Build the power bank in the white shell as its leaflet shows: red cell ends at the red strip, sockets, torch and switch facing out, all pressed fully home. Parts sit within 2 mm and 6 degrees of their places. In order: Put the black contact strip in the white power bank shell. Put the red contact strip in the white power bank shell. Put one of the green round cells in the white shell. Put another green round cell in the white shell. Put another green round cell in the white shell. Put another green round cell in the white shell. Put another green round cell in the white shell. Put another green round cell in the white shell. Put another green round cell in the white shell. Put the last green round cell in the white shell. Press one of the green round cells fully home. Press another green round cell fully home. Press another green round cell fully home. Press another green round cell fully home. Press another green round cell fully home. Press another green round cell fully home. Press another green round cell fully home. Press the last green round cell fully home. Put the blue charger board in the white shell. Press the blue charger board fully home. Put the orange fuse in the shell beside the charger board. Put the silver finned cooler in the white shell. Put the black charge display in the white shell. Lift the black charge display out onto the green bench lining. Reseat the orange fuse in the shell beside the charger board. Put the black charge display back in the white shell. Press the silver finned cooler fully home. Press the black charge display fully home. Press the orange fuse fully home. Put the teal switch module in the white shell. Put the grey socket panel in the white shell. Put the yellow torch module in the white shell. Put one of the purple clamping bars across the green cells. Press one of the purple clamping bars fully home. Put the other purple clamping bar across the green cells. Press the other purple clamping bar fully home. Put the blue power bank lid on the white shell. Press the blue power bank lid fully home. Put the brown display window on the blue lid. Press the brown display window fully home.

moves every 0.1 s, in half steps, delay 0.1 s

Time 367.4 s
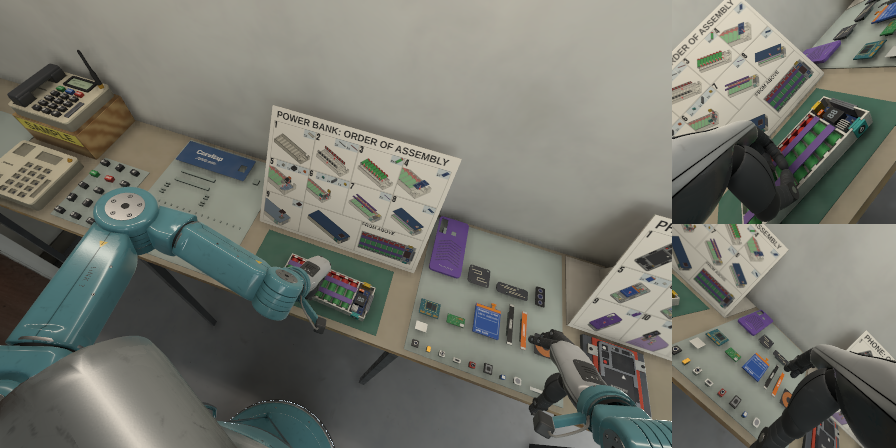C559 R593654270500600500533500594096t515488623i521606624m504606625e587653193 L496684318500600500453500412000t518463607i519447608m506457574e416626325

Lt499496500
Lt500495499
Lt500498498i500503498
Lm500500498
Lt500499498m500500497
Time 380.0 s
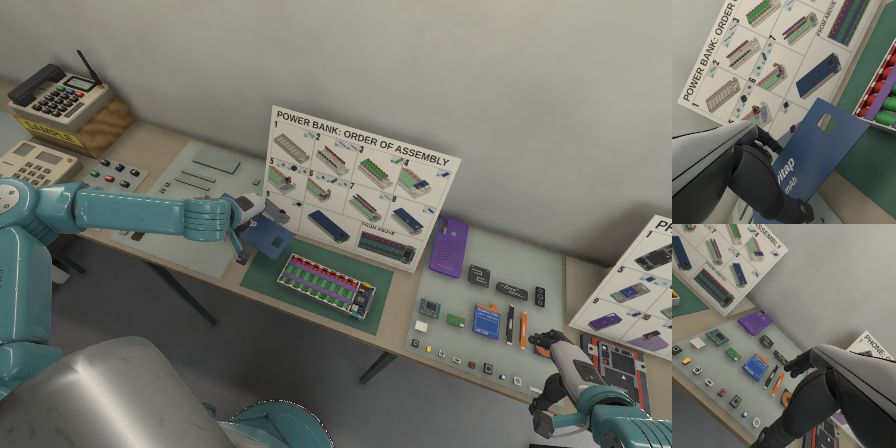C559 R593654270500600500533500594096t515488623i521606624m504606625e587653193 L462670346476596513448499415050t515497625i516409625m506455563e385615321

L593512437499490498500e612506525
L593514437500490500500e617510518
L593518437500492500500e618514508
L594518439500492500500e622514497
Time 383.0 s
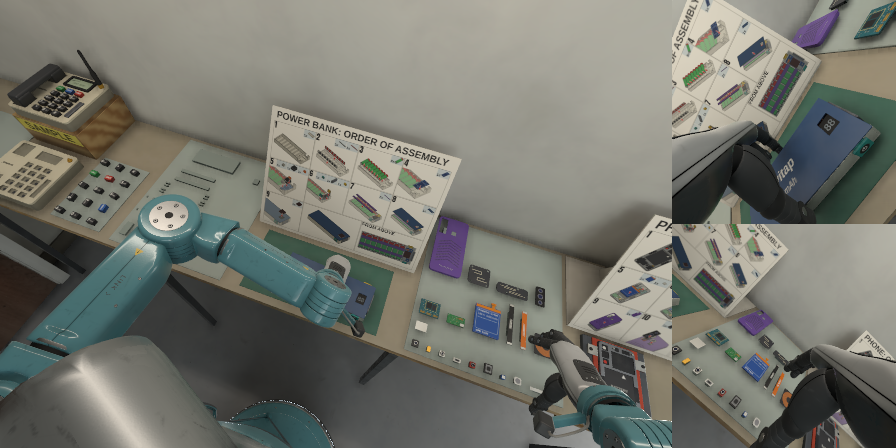C559 R593654270500600500533500594096t515488623i521606624m504606625e587653193 L502683320474596507460496408059t515504624i515404625m506455563e436624320

Lm500502508
Lm500500506
Lm500499504
hold
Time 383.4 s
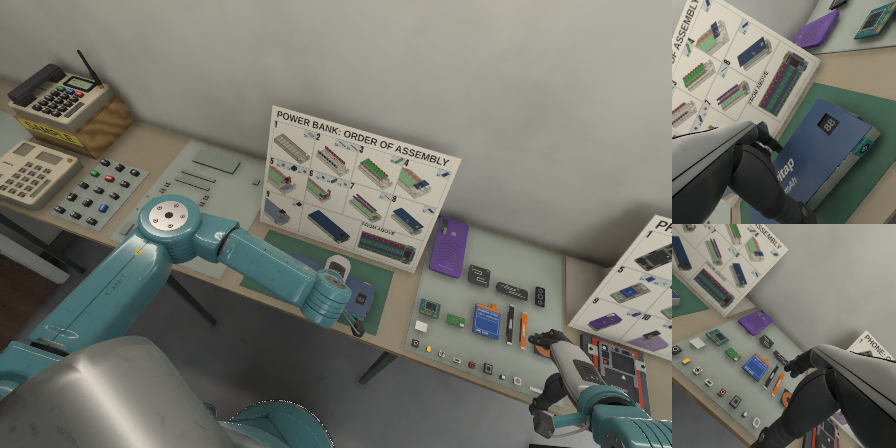C559 R593654270500600500533500594096t515488623i521606624m504606625e587653193 L502683320474596507460496408059t515504624i515403625m506457573e436624320

hold
L500488500m500500501
L499476498
L494476489499500494500
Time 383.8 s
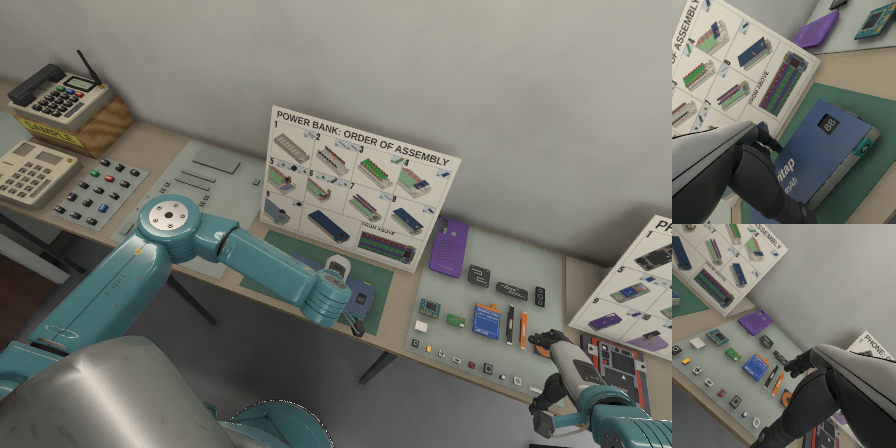C559 R593654270500600500533500594096t515488623i521606624m504606625e587653193 L502681320474596507460496408059t515504624i515403625m506456574e436623320

L488484479497500486500
L479494466495500478500
L473502455492498473500e454516512
L475508454492498473500e457518510
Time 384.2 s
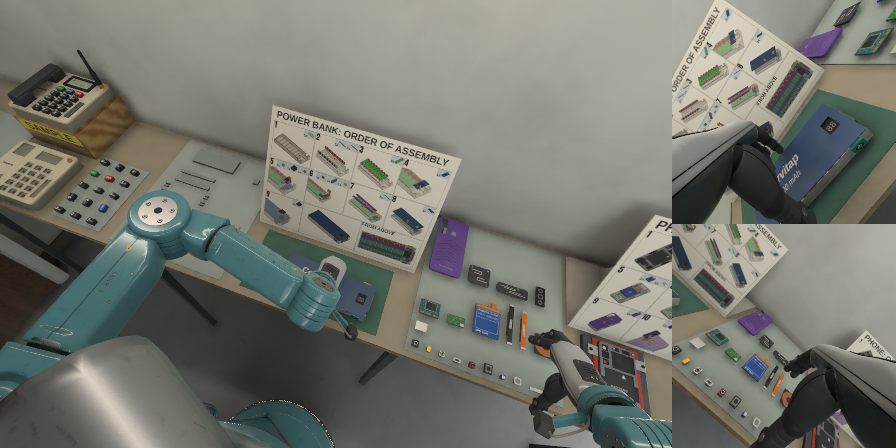C559 R593654270500600500533500594096t515488623i521606624m504606625e587653193 L498678313489599504460499408059t515504624i515403625m506456574e428625322

L480512463493500479500
L489514481496500489500
L497514495
L499516498
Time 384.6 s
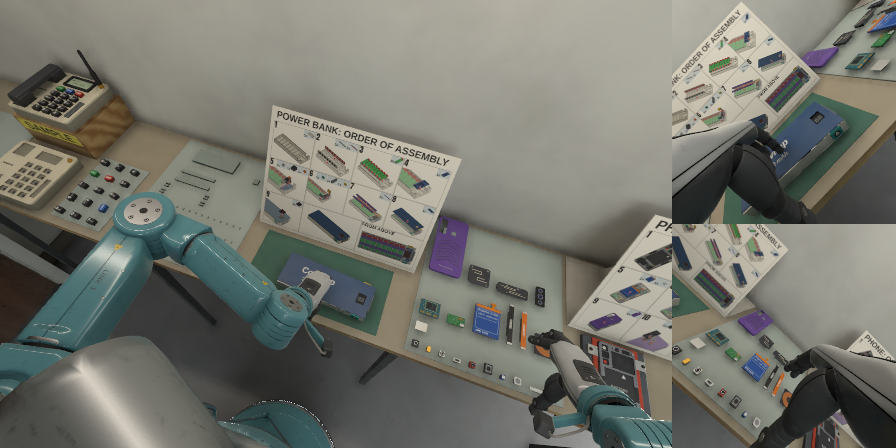C559 R593654270500600500533500594096t515488623i521606624m504606625e587653193 L496680308500600501460501408059t515504624i515402625m506456574e424628323

L500520500
L498526501
L498530501
L496534502i502501501
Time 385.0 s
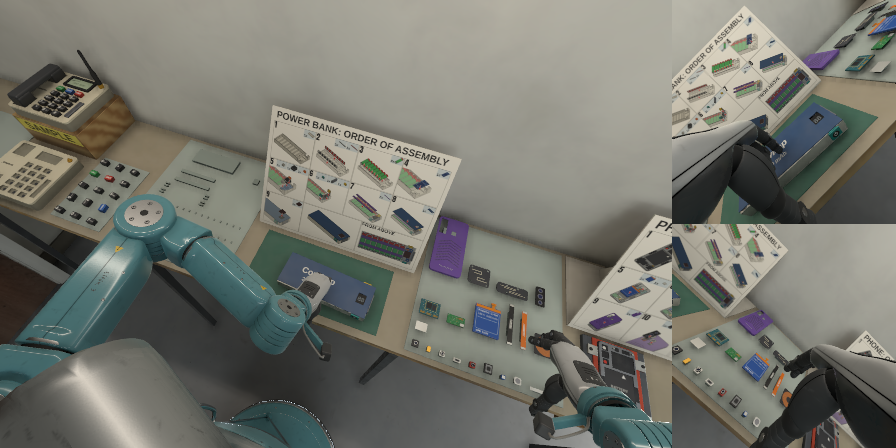C559 R593654269500600500533500594096t515488623i521606624m504606625e587653193 L496681307502600504460504408060t515504624i514401625m506456574e424629323

L497536504i503503501
L497536504
Li504504502
hold
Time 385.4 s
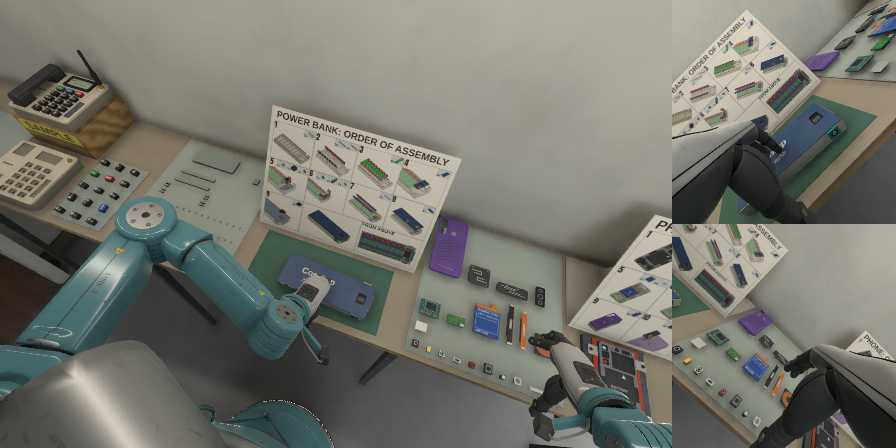C559 R593654269500600500533499594096t515488623i521606624m504606625e587653193 L496682307504600506460507408060t515504624i513400624m506456574e424630323

Li504505502
Li505505502
Li505506501
L498530505
L498514505i505506501
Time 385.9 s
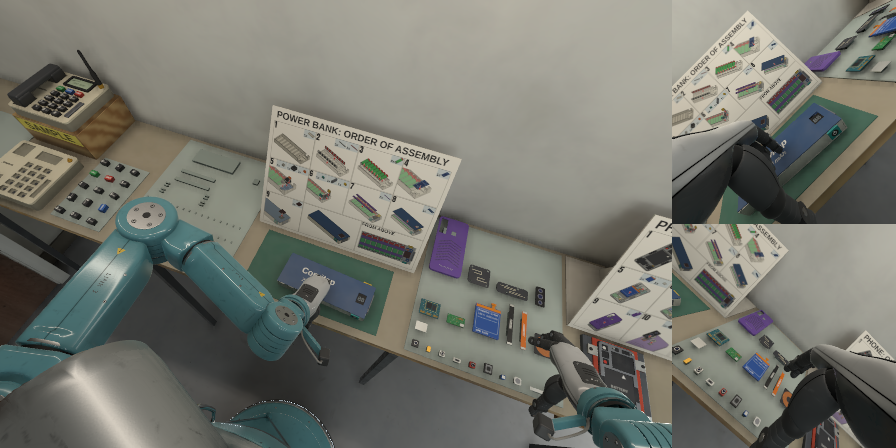C559 R593654269500600500533500594096t515488623i521606624m504606625e587653193 L496682307504600507461508408060t515504624i514401625m506456574e424630323

L499496503485498510500
L501480502488492507500i504506502
L502470499490488503500
L499476498495490503500i498499500
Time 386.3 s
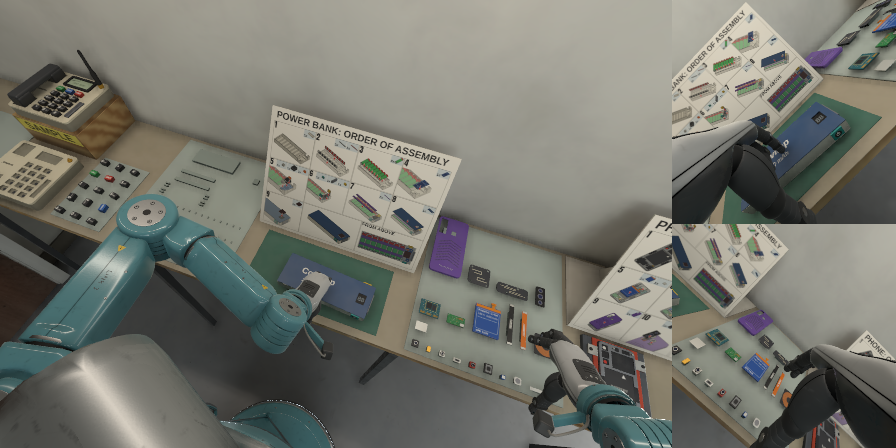C559 R594654270500600500533500594096t515488623i521606624m504606625e587653193 L496678308501600501466501406057t515504624i519407627m506456574e425628323

Li496496499
hold
hold
hold
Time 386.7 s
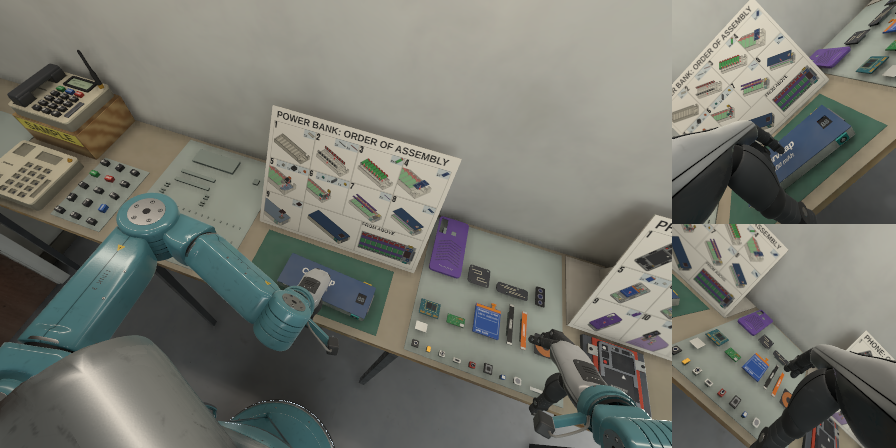C559 R593654269500600500533500594096t515488623i521606624m504606625e587653193 L496677308500600500467500406059t515504624i515403626m506456574e426628323

Lt500501500i500498500
Lt500504500i500495499
Lt500506499i500493498
Lt500507498i500494498
Lt500505499i500496499
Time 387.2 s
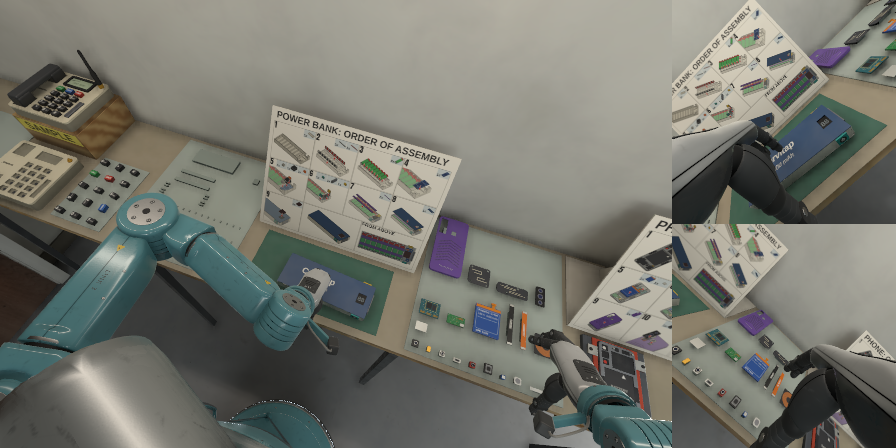C559 R593654269500600500533500594096t515488623i521606624m504606625e587653193 L496677308500600500467500406068t515509624i515396624m506456574e426628323

hold
hold
hold
L475496516t500492502i500502501e468488508
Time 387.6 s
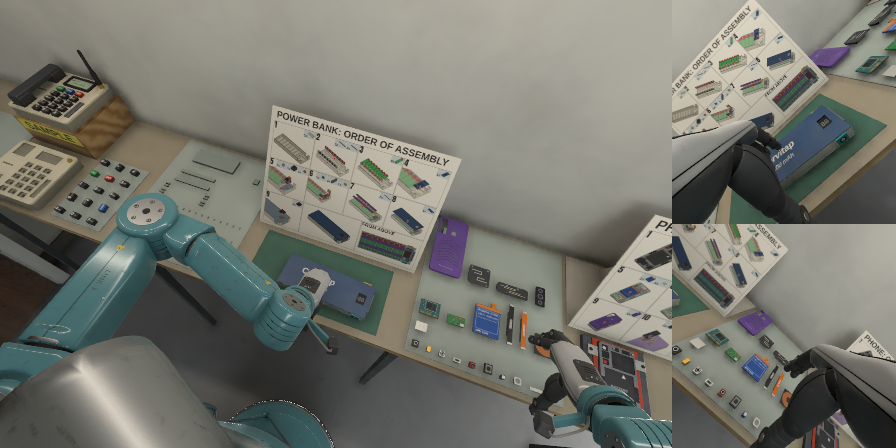C559 R594654269500600500533500594096t515488623i521606624m504606625e587653193 L495677308500600500467500406072t515512623i515395624m506456574e426628323

L446490534t500487502i500508502e431482515
L420484549t500485500i500511501e398484513
L405484556t500488497i500512501e379484505
L398484560500502500500t500491491i500511494e362482494
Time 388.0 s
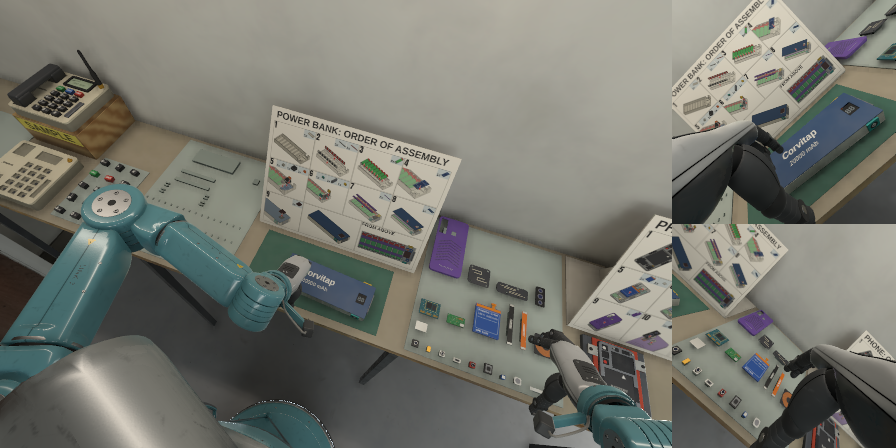C559 R593654270500600500533500594096t515488623i521606624m504606625e587653193 L480674317500600500467500406050t515496624i515406625m506456574e406624325

L398486559t501489484i500512488e361484480
L397486557t501491486i501512483e365486467
L394488556t500492490i501510487e369488453
L393492554i500503494e376490440
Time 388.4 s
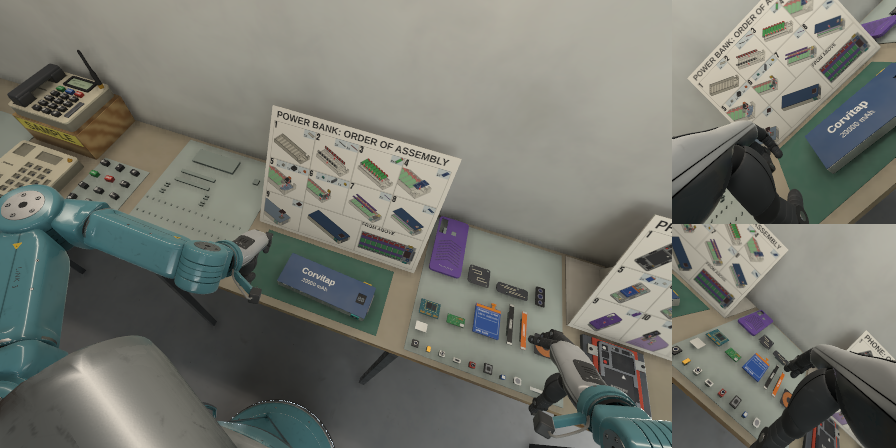C559 R593654270500600500533500594096t515488623i521606624m504606625e587654193 L458671329500600500466500406030t516484608i516423609m506456574e377621318

L391496551t500497498i500503498e381492428
L388500545t500498499e394494419
L389502543t501496499i501505499m500500498
L388506541t501500500i500501500m499500500
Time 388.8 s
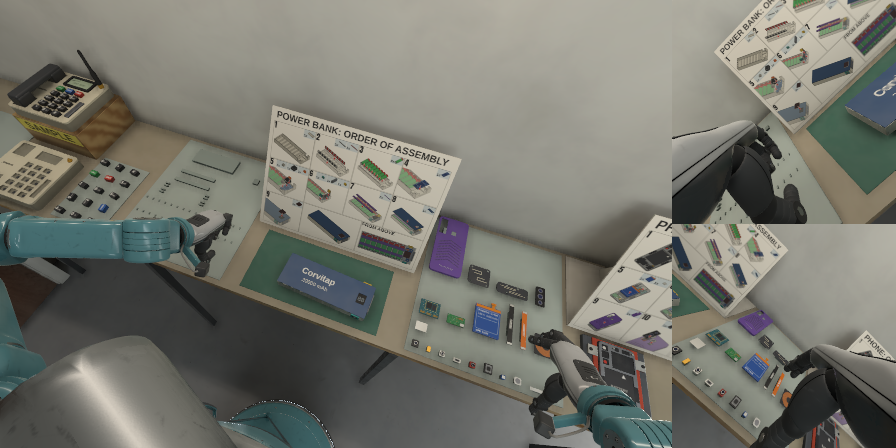C559 R593654269500600500533500594096t515488623i521606624m504606625e587653193 L434670339500600500466500406025t516480606i516426607m506456574e354620301

L386510537m500500501
L385512536m500500501
L386516533
L386518533
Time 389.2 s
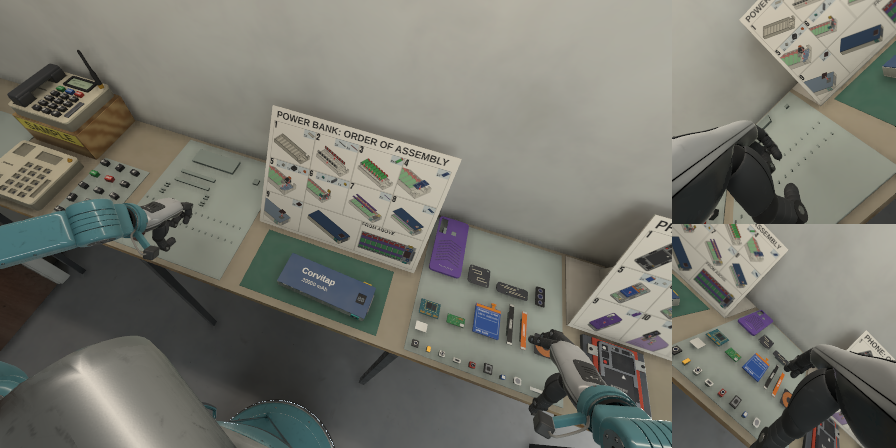C559 R593654269500600500533500594096t515488623i521606624m504606625e587653193 L410673347500600500466500406025t517481606i516426607m506456574e341619283

L385520531500498500500
L387520530
L391522530e486500462
L411518526e491502475
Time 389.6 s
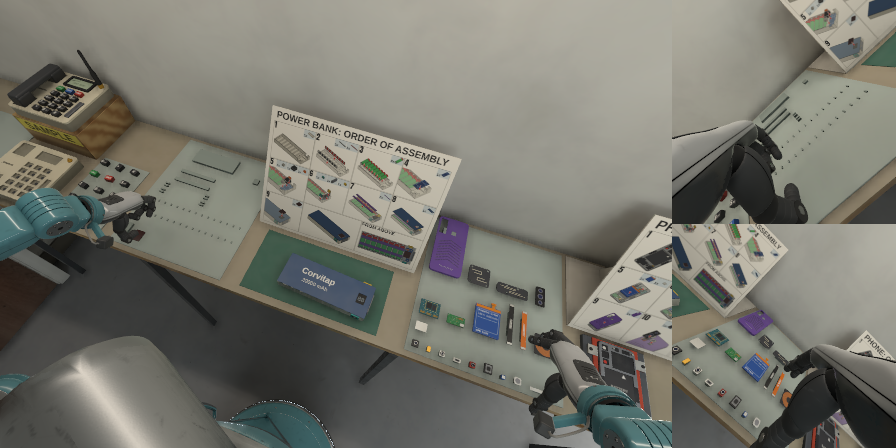C559 R593654269500600500533500594096t515488623i521606624m504606625e587654193 L385678353500600500467500406025t517481606i516426607m506456574e337618271

L435514519e495502487
L465508510e497502495
hold
L500500500
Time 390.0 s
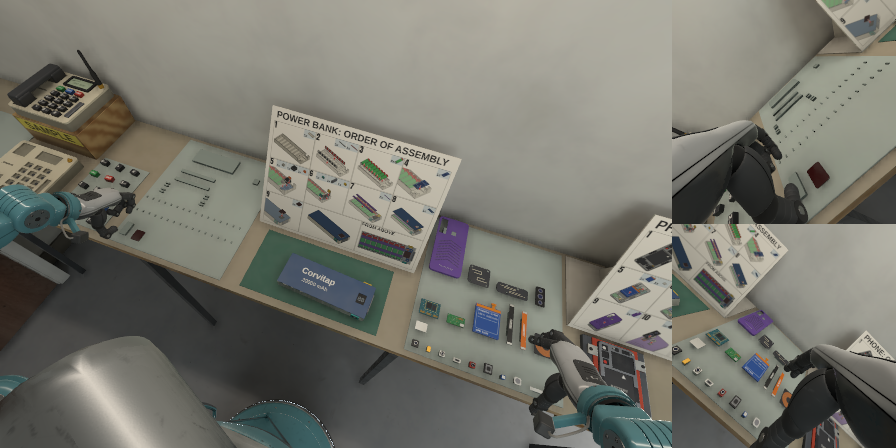C559 R593654269500600500533500594096t515488623i521606624m504606625e587653193 L376680356500600500467500406025t517481606i516426607m506456574e336618270

hold
hold
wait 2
L513514491
L526530481
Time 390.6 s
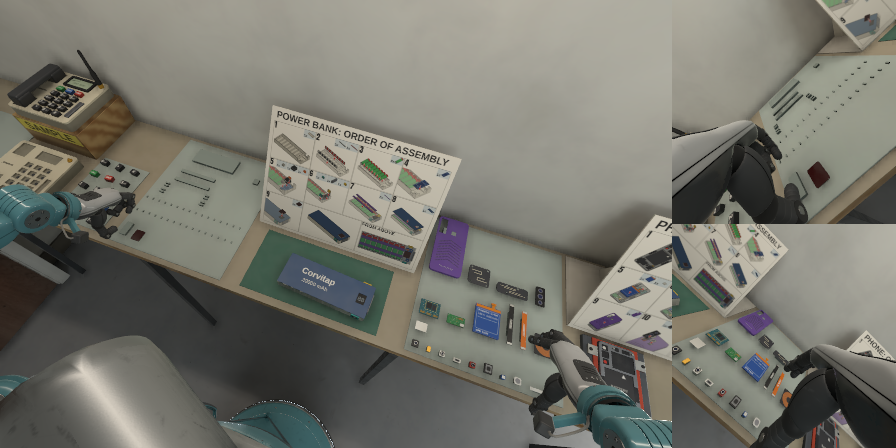C559 R593654270500600500533500594096t515488623i521606624m504606625e587653193 L377680356500600500467500406025t517481606i516426607m506456574e336618270

L526540481500502500500
L520542487
L511540494
L504532498
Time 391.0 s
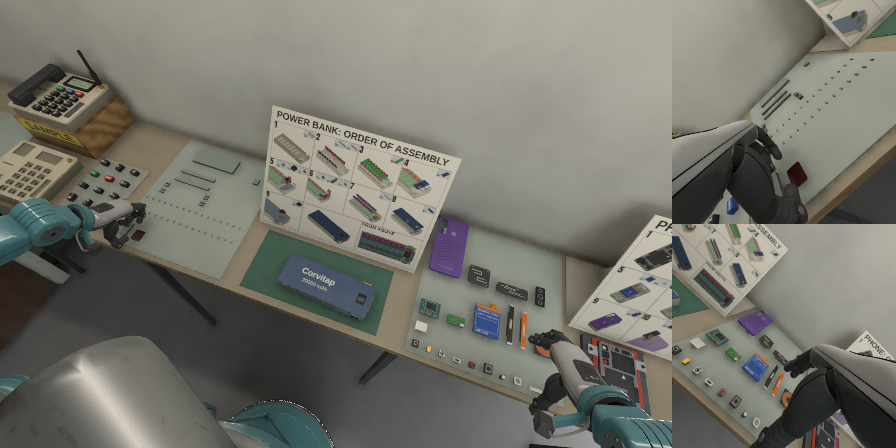C559 R593654270500600500533500594096t515488623i521606624m504606625e587653193 L382688352500600500466500406025t517481606i516426607m506456574e336619271

L500518500
hold
L499504498500500500500i500499501
Lt500498500i500502501
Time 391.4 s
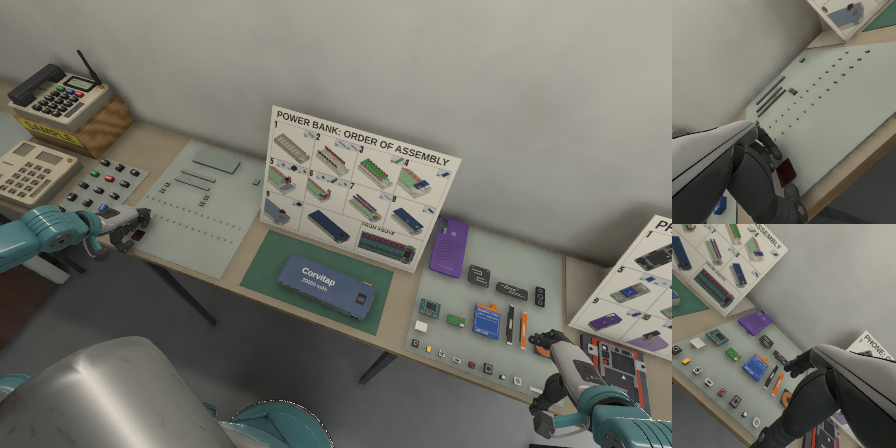C559 R594654269500600500533500594096t515488623i521606624m504606625e587653193 L382691352500600500466500406025t517481606i517426607m506456574e337619272

Lt500496500i500504501
hold
Lt500497500i500505500
L499504498i500505500
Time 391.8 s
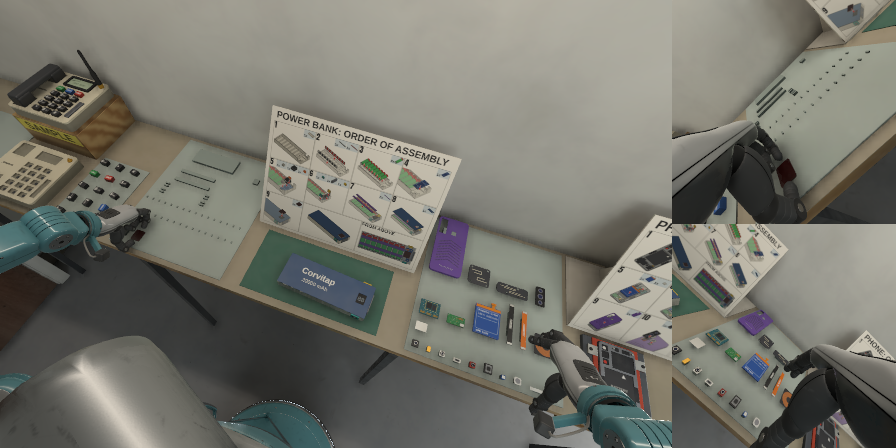C559 R594654269500600500533500594096t515488623i521606624m504606625e587653193 L382691352500600501466501406020t517477606i517429607m506456574e337619272

Lt500497500
Li500504501
Lt500497500i500504501
Lt501497501i501504501
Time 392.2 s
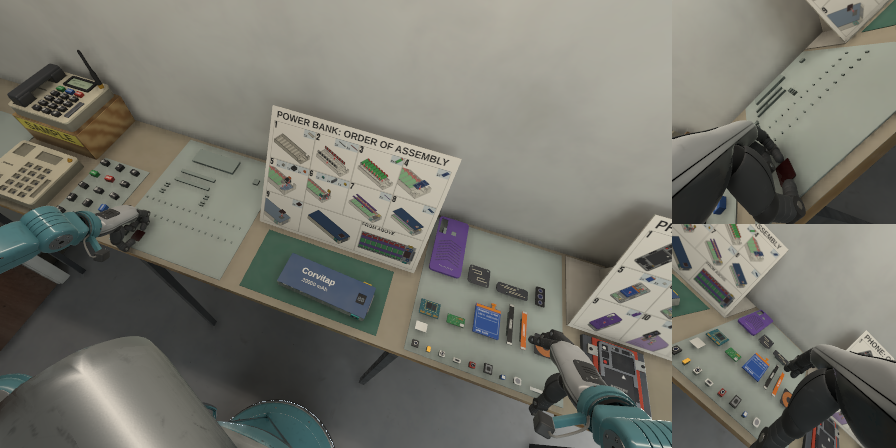C559 R594654269500600500533500594096t515488623i521606624m504606625e587653193 L382691352500600500466500406015t517475606i517433607m506456574e337619272

Lt500501500i500500501
Lt500499499i500501499m500500499
Lt500498499i500503499m500500497
hold
Lt500497499m500500497
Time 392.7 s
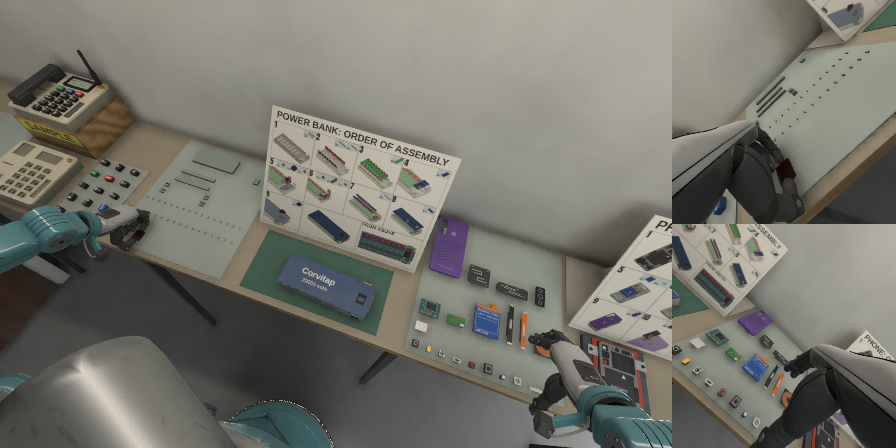C559 R594654269500600500533500594096t515488623i521606624m504606625e587653193 L382691352500600500466500406014t517474606i517434607m506456572e337619272

Lm500500497
Lm500500497
Lm500500497
L500500500
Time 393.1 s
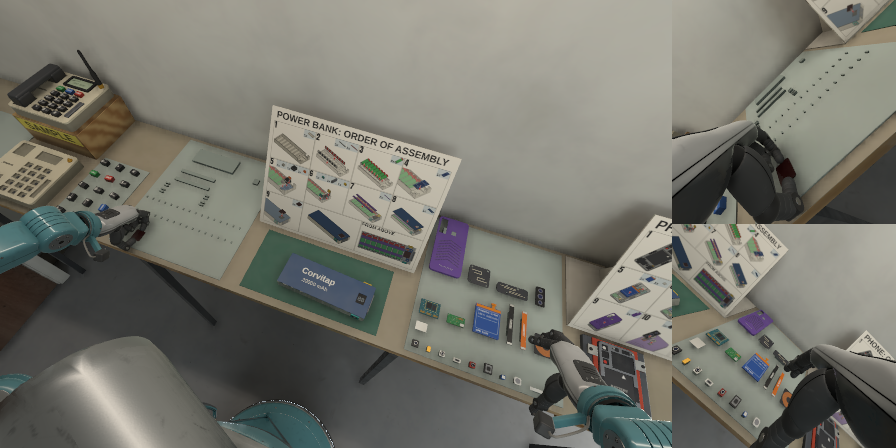C559 R594654269500600500533500594096t515488623i521606624m504606625e587653193 L382691352500600500466500406013t517473606i517434607m506456569e337619272

L500484500m500500497
L502466499
L516460496
L534466491
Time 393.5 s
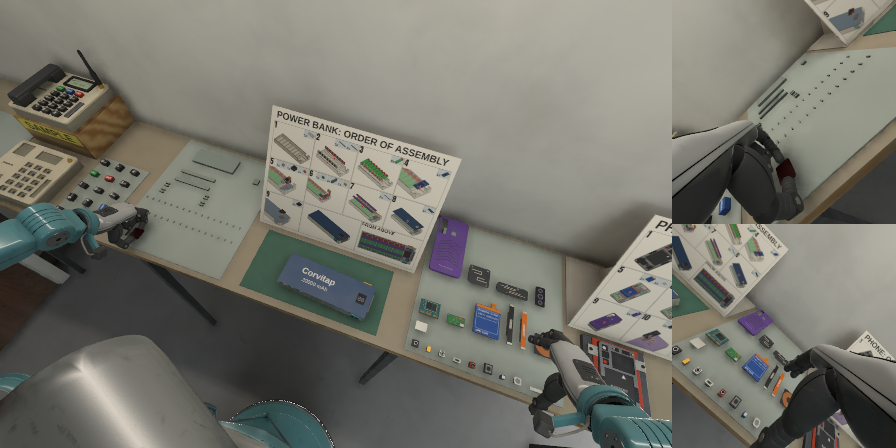C559 R593654269500600500533500594096t515488623i521606624m504606625e587653193 L383685352500600500466500406013t517473606i517434608m506456565e336618270

L562474484
L584480479501502502500
L599482473
L607480471
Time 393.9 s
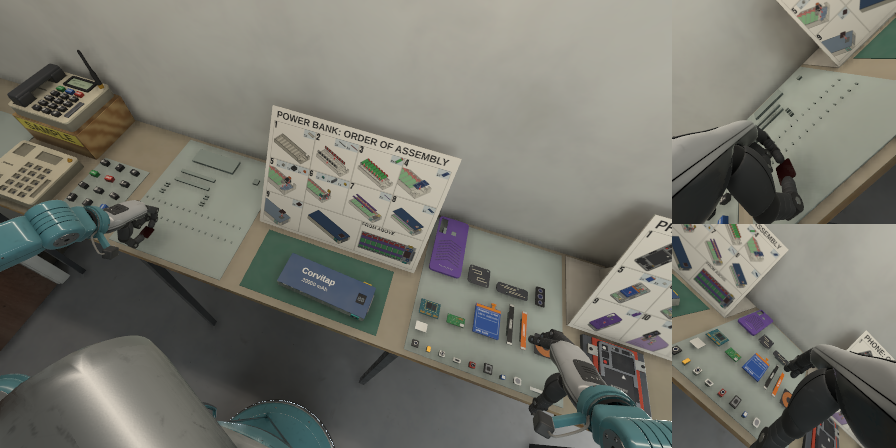C559 R593654269500600500533500594096t515488623i521606624m504606625e587653193 L397681348499600501466500406013t517473606i517434608m506456565e338619276

L611480469498502501500
L612482468
L612484468500502500500t500499500i501505498m500499499e551504584
L611486469500502500500e568500590
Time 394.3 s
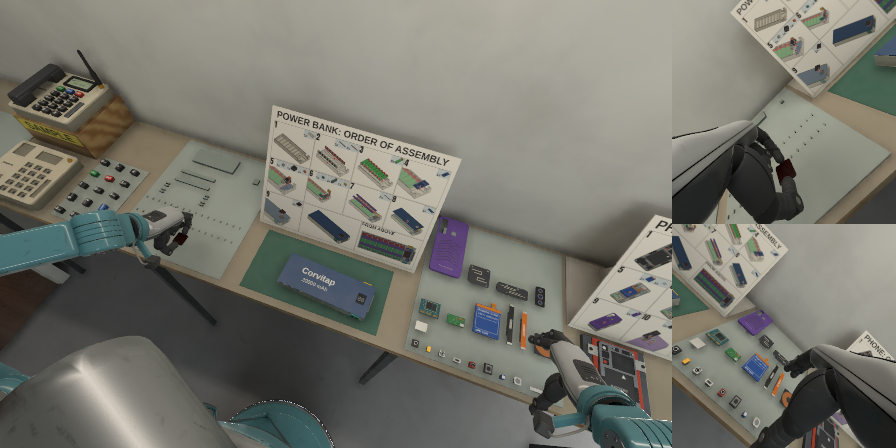C559 R593654270500600500533500594096t515488623i521606624m504606625e587653193 L421677342499600500465500406013t517473606i517434608m506456565e347621292

L611488469
L612492468500502500500
L612494468500502500500
L612496468e615504576
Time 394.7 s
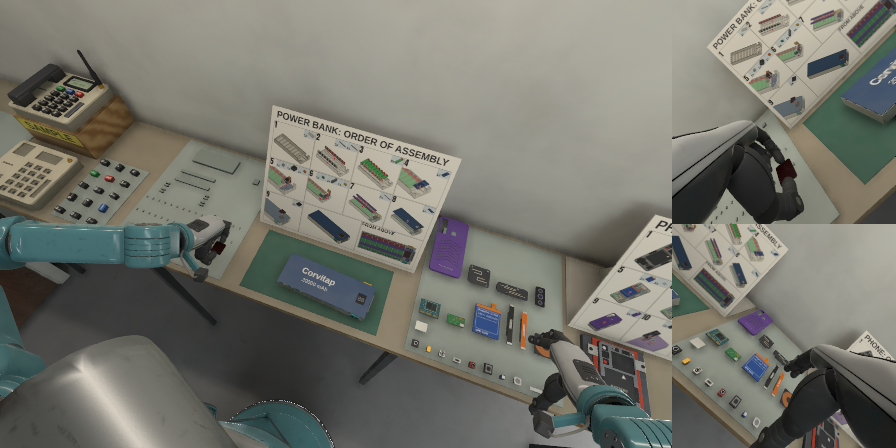C559 R593654270500600500533500594096t515488623i521606624m504606625e587653193 L445674335498600500464500407013t517473607i518434608m506455564e366622312

L611498466500502500500e624500564
L611502466
L611504466500502500500
L611506466
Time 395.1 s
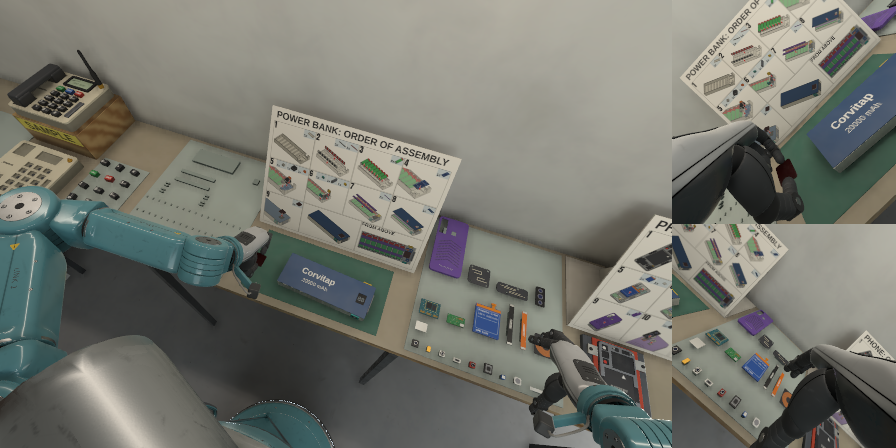C559 R593654269500600500533500594096t515488623i521606624m504606625e587653193 L469674328498600500463500407013t517473607i518435608m506455564e392623323

L611508466501502502500e629506514
L611510466e625506502
L611510464500502500500e620508491
L611514464e617508481
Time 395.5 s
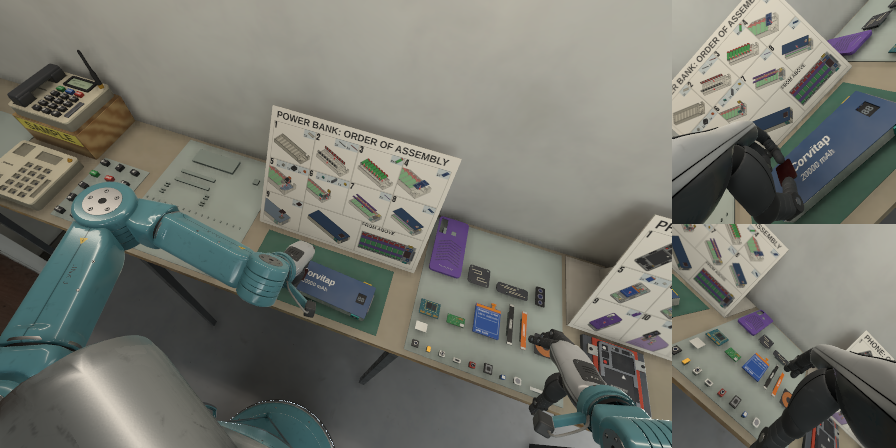C559 R594654269500600500533500594096t515488623i521606624m504606625e587653193 L493676321496600500462499407013t517473607i518435608m506455564e419625324

L610514467500502500500
L604514468
L586512473
L562510480
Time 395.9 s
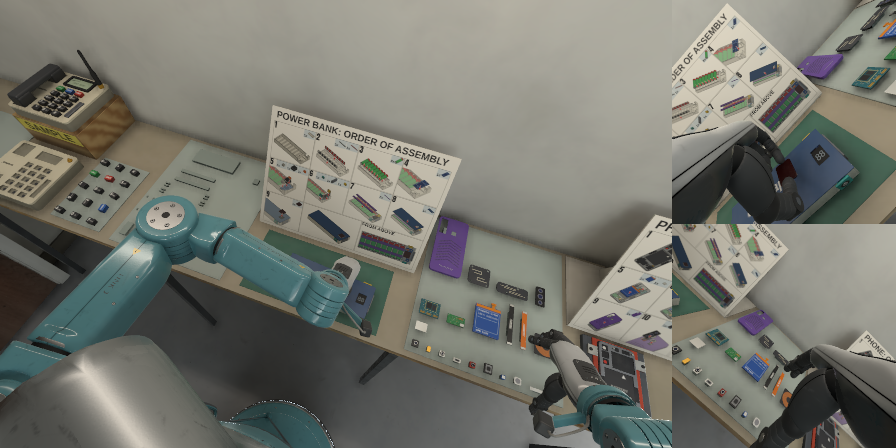C559 R594654269500600500533500594096t515488623i521606624m504606625e587653193 L515679314496600500461498408013t517473607i518435608m506455564e441627318

L532504492
L511502499
hold
hold
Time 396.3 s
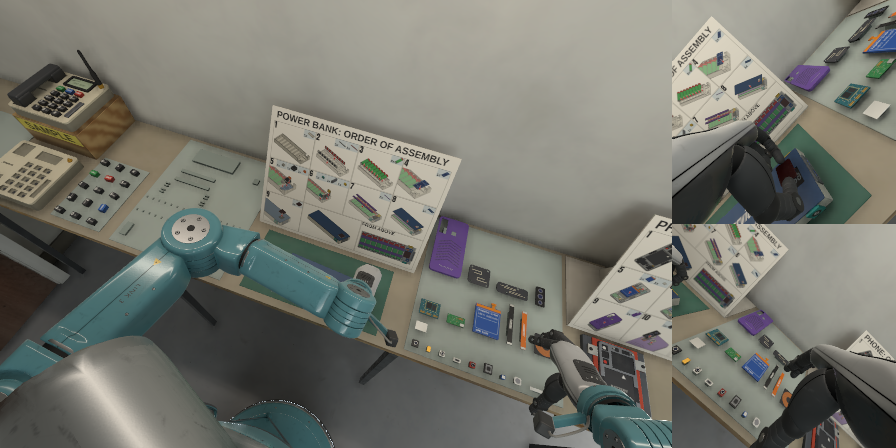C559 R593654270500600500533500594096t515488623i521606624m504606625e587653193 L522680312496600500461499408013t517473607i518435608m506455564e445628316

hold
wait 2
L497510499500500488500
L495522496501500477500e466544509
L496522497501498481500e472544504
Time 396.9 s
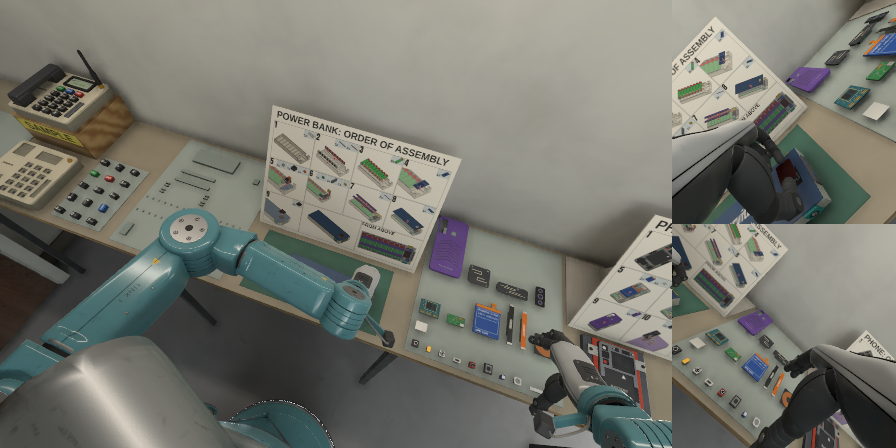C559 R594654269500600500533500594096t515488623i521606624m504606625e587654193 L521682312505600501461502408013t517473607i518435608m506455564e441632317

L497514499i501503499
L500506500t500499500i500501500
Lt500501500i500499500
Lt500502500
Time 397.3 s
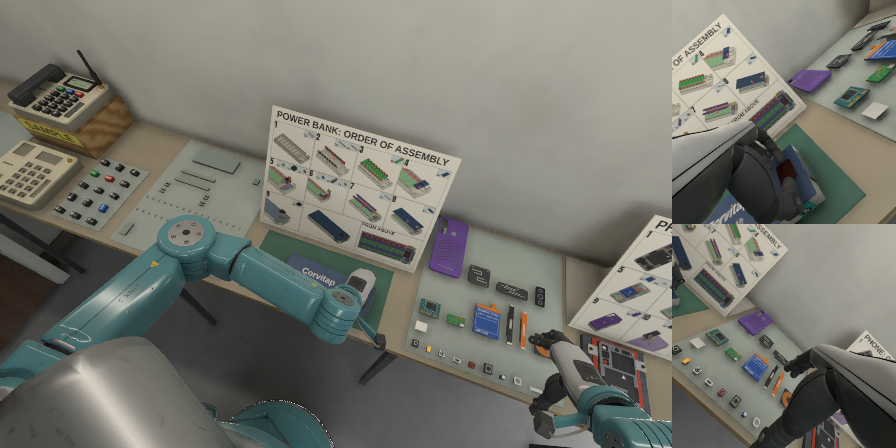C559 R593654269500600500533500594096t515488623i521606624m504606625e587653193 L521684312508600501462504408014t517474607i518434608m506455564e440635317

L500500500t500503500i500497500
Lt499503500i499497500
Lt499504500i499494500m500501504
Lm500501507
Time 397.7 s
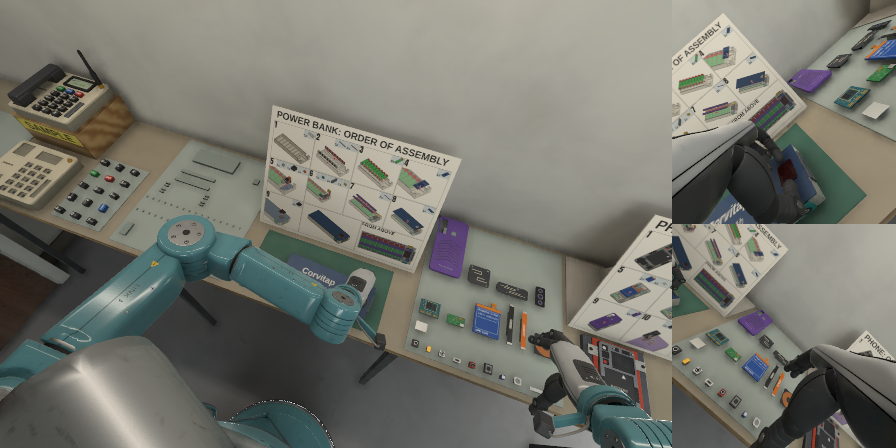C559 R593654269500600500533500594096t515488623i521606624m504606625e587653193 L521684312508600501462504408019t516477607i517431608m506456565e440635317

Lm500501507
Lm500500505
Lm500500503
Lm500500502
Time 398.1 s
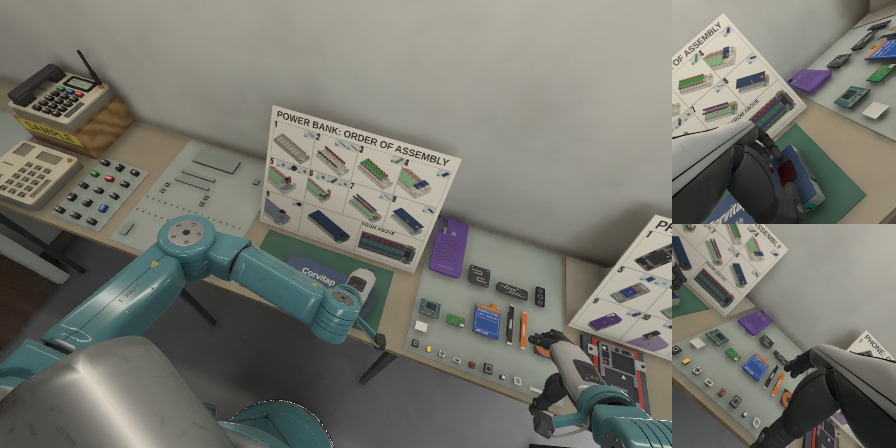C559 R593654270500600500533500594096t515488623i521606624m504606625e587653193 L521684312508600501462504408022t516479607i517428608m506457574e440635317

hold
Lm500500501
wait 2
L500494500499500503500
L500488500500500504500
L501492502500502509500
L501500502500502512500
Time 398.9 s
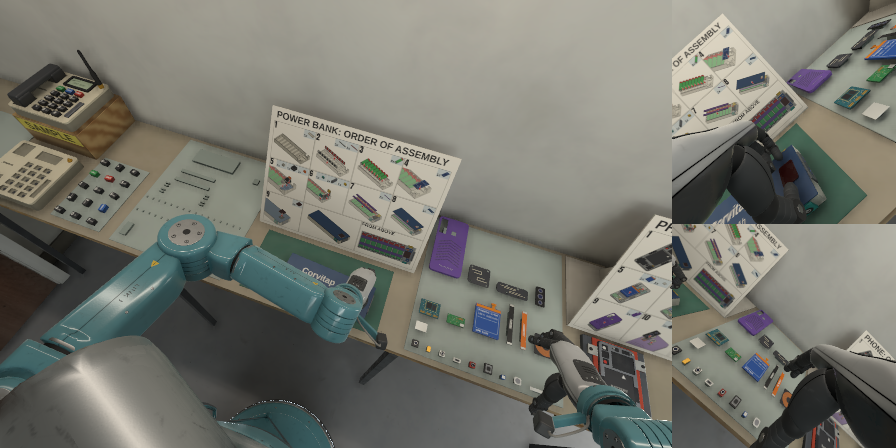C559 R593654270500600500533500594096t515488623i521606624m504606625e587653193 L521683312505600501462503408022t516479607i517428608m506457574e441633316

L501502502499500510500
hold
hold
Lt501497499i500503500
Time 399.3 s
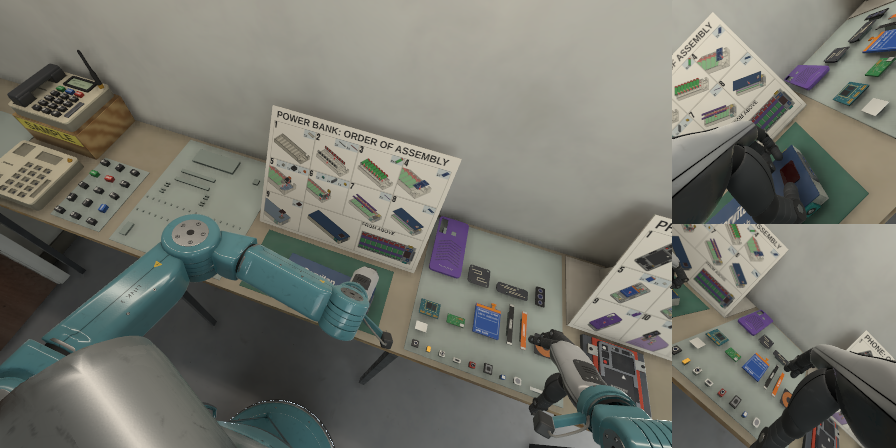C559 R593654269500600500533500594096t515488623i521606624m504606625e587653193 L521683312500600500461500408022t516479607i517428608m506457574e443633316

Lt501494499i500505500
Li501505500
Li501505500
Li500505500
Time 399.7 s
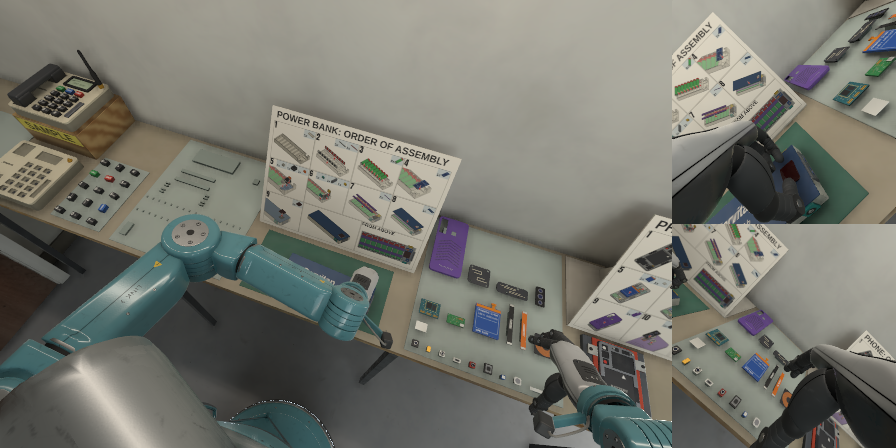C559 R593654270500600500533500594096t515488623i521606624m504606625e587653193 L521683312500600500461500408014t517474606i517433608m506457574e443633316

Lt500499500i500505500
Lt500498500i500505500
Lt501497500i501505500
Lt501496500i501505500
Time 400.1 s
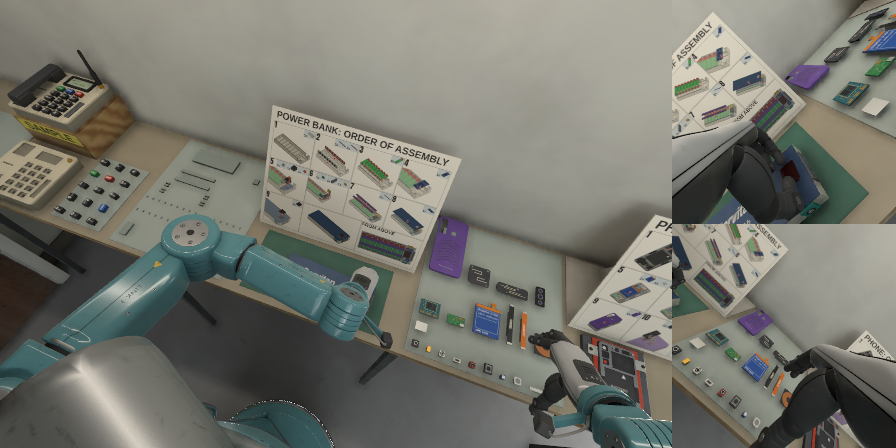C559 R593654270500600500533500594096t515488623i521606624m504606625e587653193 L521683312500600500461500408009t517471606i518439608m506457574e443633316

Lt501496500i501505500
Lt500496500i500505500
Lt500497500i501505500
Lt500497500i501505500
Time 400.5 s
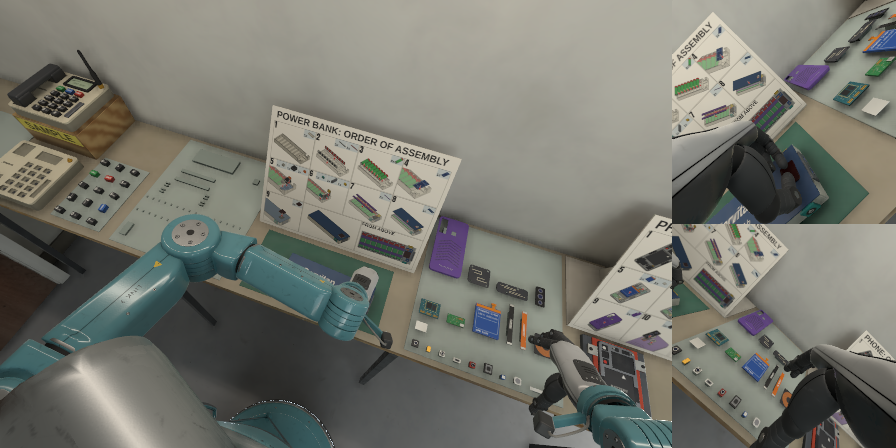C559 R593654270500600500533500594096t515488623i521606624m504606625e587653193 L521683312500600500461500408001t518467606i519445608m506457574e443633316

Lt500496500i501504499
hold
Lt500496500
Lt500497500
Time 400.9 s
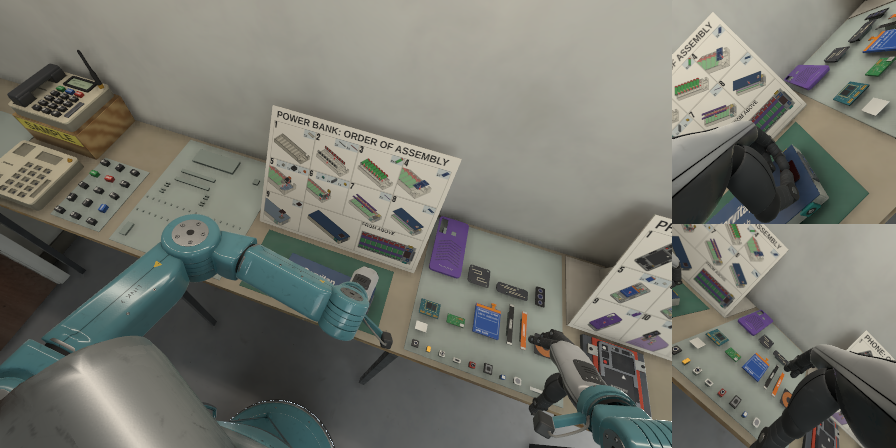C559 R593654270500600500533500594096t515488623i521606624m504606625e587653193 L521683312500600500461500408000t518463606i520449607m506457574e443633316

Lt500496500
Lt500495500
Lt500500499
Lt500498498i500503499m500500498
